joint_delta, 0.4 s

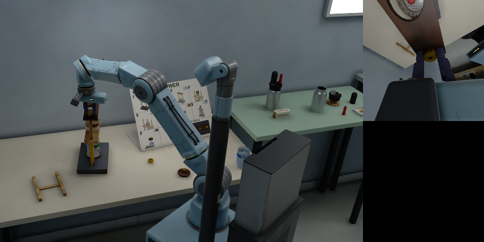R joints -16 36 -14 66 -20 94 30, 648 83 293, 0 0 -100, -83 -56 0, 24. Torso joints 417. Base. Camera -628 1089 1159, 54 -69 -49, -76 -64 6

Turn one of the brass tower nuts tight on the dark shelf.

R441512369506579507960476 B500500500
